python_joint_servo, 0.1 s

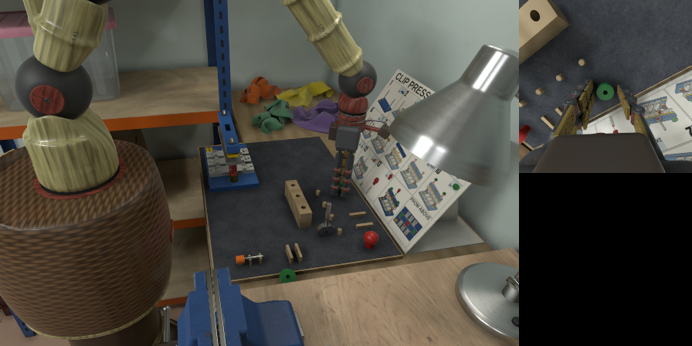R joints -4 27 33 81 0 39 -149, 643 38 -6, 0 0 -100, 46 89 -1, 45. Torso joints 249. Camera 309 -720 551, 13 83 -55, 99 -15 0
arm.servo_j([-0.063, 0.479, 0.579, 1.408, -0.006, 0.673, -2.595])
arm.gripper.move(0.045)
torso.move(0.249)

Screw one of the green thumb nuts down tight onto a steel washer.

arm.gripper.move(0.020)
